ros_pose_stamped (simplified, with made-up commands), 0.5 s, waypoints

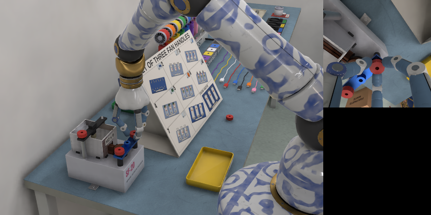R 545 -36 129, 0 -2 -100, -89 -45 1, 20, tips 0 -18 147, 16 9 146, -16 9 146. Base. Camera -33 666 714, 50 -72 -49, -82 -57 0
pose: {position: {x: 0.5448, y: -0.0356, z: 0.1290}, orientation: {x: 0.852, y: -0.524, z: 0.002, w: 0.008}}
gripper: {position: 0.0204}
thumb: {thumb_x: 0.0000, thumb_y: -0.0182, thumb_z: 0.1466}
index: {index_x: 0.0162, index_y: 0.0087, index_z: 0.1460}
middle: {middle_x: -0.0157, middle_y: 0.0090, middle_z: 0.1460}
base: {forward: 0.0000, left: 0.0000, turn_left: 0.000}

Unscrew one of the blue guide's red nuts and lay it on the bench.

pose: {position: {x: 0.5445, y: -0.0361, z: 0.1285}, orientation: {x: 0.999, y: 0.052, z: -0.002, w: 0.005}}
gripper: {position: 0.0046}
thumb: {thumb_x: 0.0000, thumb_y: -0.0021, thumb_z: 0.1385}
index: {index_x: -0.0028, index_y: -0.0013, index_z: 0.1340}
middle: {middle_x: 0.0034, middle_y: -0.0019, middle_z: 0.1350}
base: {forward: 0.0000, left: 0.0001, turn_left: 0.000}
